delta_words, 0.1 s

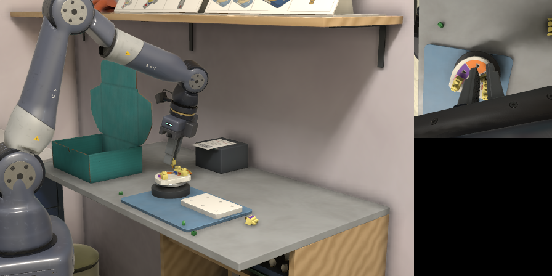R -95 388 1494, -25 96 12, 43 0 90, 13. Camera 480, 0 22 98, 100 0 0

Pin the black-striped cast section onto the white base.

R down 2 near 1 tipaway 0 close 5
